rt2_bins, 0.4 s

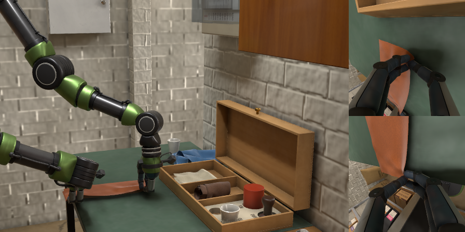R 275 -15 24, -1 58 -82, 1 -82 -58, 0, tips 0 -7 144, 12 3 146, -12 2 146. L 507 -14 24, 0 53 -85, 1 -85 -53, 0, tips 0 9 145, 12 -2 145, -12 -1 146. Base. Camera 102 -1365 586, 34 91 -23, 94 -35 0

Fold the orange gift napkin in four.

0 128 126 126 115 127 128 255 128 118 133 128 139 132 128 139 133 128 126 126 116 128 128 255 128 138 134 128 118 133 128 117 133 128 128 128
